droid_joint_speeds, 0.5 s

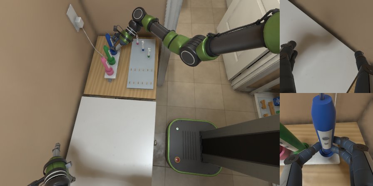R joints 42 28 63 61 -89 25, 671 -519 89, 80 0 -61, 3 -100 4, 18, tips 0 -18 144, 12 19 146, -12 16 146. L joints -2 28 85 36 -68 117, 742 133 168, 39 -3 -92, 48 -85 24, 126, tips 0 75 145, 12 -74 147, -12 -74 147. Torso joints 693. Base. Camera 406 29 761, 9 -34 -93, -99 -10 -7

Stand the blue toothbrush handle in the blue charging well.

[0.00, 0.01, -0.07, 0.00, 0.03, -0.05, 0.98, 0.000, 0.000, 0.000, 0.000, 0.000, 0.000, 0.000, 0.000, 0.000, 0.00, 0.00, 0.00, 0.00, 0.00, 0.00, 0.00, 0.000, 0.000, 0.000, 0.000, 0.000, 0.000, 0.000, 0.000, 0.000, 0.000, 0.000, 0.000, 0.000]
